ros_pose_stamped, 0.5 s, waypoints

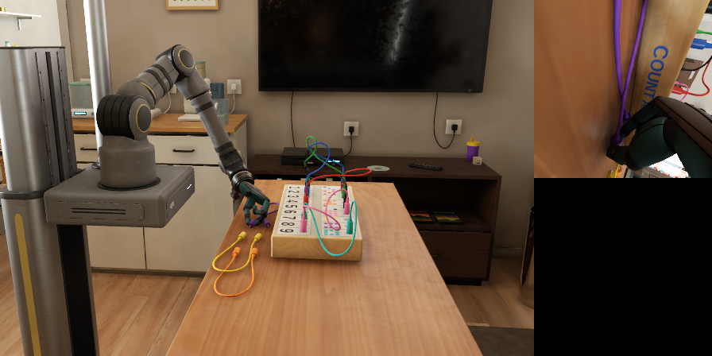R 348 105 10, -12 -79 -60, 99 -15 0, 1, tips 13 29 104, 13 50 105, 6 37 58. Base. Camera 517 -1122 465, -10 96 -26, 99 11 0
pose: {position: {x: 0.3479, y: 0.1053, z: 0.0099}, orientation: {x: 0.680, y: 0.583, z: -0.338, w: 0.290}}
gripper: {position: 0.0013}
thumb: {thumb_x: 0.0127, thumb_y: 0.0295, thumb_z: 0.1040}
index: {index_x: 0.0132, index_y: 0.0497, index_z: 0.1051}
middle: {middle_x: 0.0056, middle_y: 0.0370, middle_z: 0.0585}
base: {forward: 0.0000, left: 0.0000, turn_left: 0.000}

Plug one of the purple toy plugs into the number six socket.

pose: {position: {x: 0.3483, y: 0.1050, z: 0.0252}, orientation: {x: 0.680, y: 0.583, z: -0.338, w: 0.290}}
gripper: {position: 0.0000}
thumb: {thumb_x: 0.0149, thumb_y: 0.0450, thumb_z: 0.0980}
index: {index_x: 0.0161, index_y: 0.0347, index_z: 0.0992}
middle: {middle_x: 0.0056, middle_y: 0.0371, middle_z: 0.0540}
